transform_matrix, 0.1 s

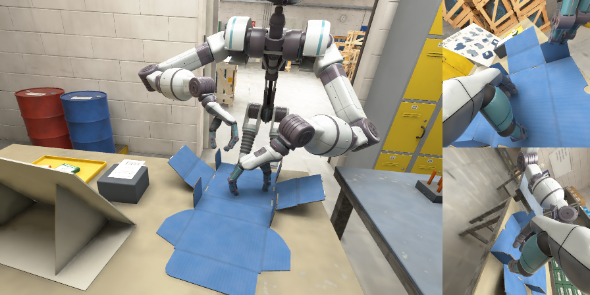R 573 -116 92, 47 1 -88, 0 100 1, 33, tips 21 31 153, 29 84 155, 6 84 154. L 716 33 22, 1 -1 -100, -44 90 -1, 87, tips 19 0 152, 30 -108 154, 6 -108 154. Base. Camera 1394 99 498, -87 -23 -44, -28 96 6
right matrix: -0.883 -0.002 0.469 0.573 0.002 1.000 0.009 -0.116 -0.469 0.009 -0.883 0.092; gripper: 0.033; thumb: 0.021 0.031 0.153; index: 0.029 0.084 0.155; middle: 0.006 0.084 0.154
left matrix: -0.897 -0.442 0.012 0.716 -0.442 0.897 -0.009 0.033 -0.006 -0.013 -1.000 0.022; gripper: 0.087; thumb: 0.019 0.000 0.152; index: 0.030 -0.108 0.154; middle: 0.006 -0.108 0.154
base: 0.000 0.000 0.000

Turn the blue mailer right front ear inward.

right matrix: -0.881 -0.006 0.473 0.574 -0.003 1.000 0.006 -0.117 -0.473 0.004 -0.881 0.073; gripper: 0.025; thumb: 0.022 0.036 0.153; index: 0.029 0.080 0.154; middle: 0.006 0.081 0.154
left matrix: -0.897 -0.441 0.005 0.715 -0.441 0.897 -0.008 0.031 -0.001 -0.009 -1.000 0.009; gripper: 0.084; thumb: 0.021 -0.006 0.153; index: 0.030 -0.109 0.155; middle: 0.005 -0.110 0.154
